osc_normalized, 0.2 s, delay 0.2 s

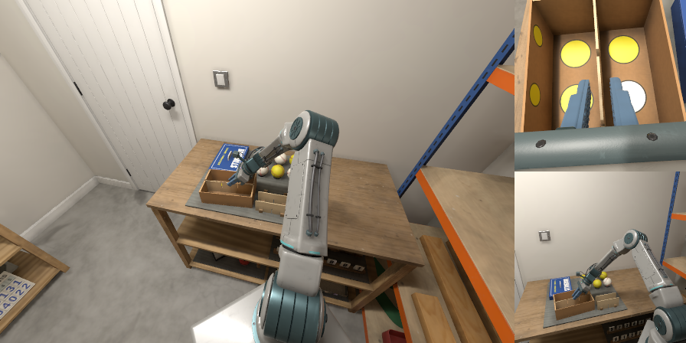R 641 -83 93, 40 56 -73, 82 -58 0, 20. Base. Head -28 42. Camera -2 111 758, 66 -34 -67, -47 -89 0

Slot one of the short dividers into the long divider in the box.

[-0.209, -0.181, 0.042, -0.014, 0.022, -0.048, 0.63, 0.000, 0.000, 0.000, 0.000, 0.000]
